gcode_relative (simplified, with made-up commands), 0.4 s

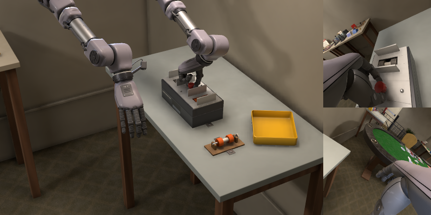R 621 44 166, 0 0 -100, 100 0 0, 96, tips 15 -12 123, 26 105 124, 5 106 125, -16 106 122, -40 102 103. L 376 338 104, 0 0 -100, 76 65 0, 9, tips 14 -28 124, 22 -62 125, 5 -43 72, -11 -40 64, -27 -38 58. Base. Camera 1946 -332 1124, -79 28 -55, 35 94 -2

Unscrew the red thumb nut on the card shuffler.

T2 G91 G1 X1.4 Y2.4 Z-0.3 A0.4 B0.1 C48.3 S0.0
T2 M100 (thumb) 0.5 -2.5 0.3
T2 M100 (index) -0.2 1.8 0.0
T2 M100 (middle) 0.0 -0.1 -3.8
T2 M100 (ring) -0.1 -0.3 -2.7
T2 M100 (little) -0.1 0.0 -3.0
